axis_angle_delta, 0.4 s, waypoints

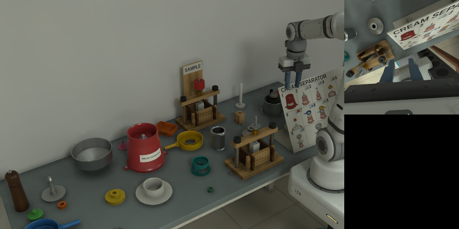R -21 -301 301, 0 0 -100, -94 35 0, 31. Base. Camera 1083 720 1065, -41 -75 -52, -86 51 -6

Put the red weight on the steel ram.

position: -9.8 -11.5 -0.4; gripper: 7.4
base: 0.0 0.0 0.0
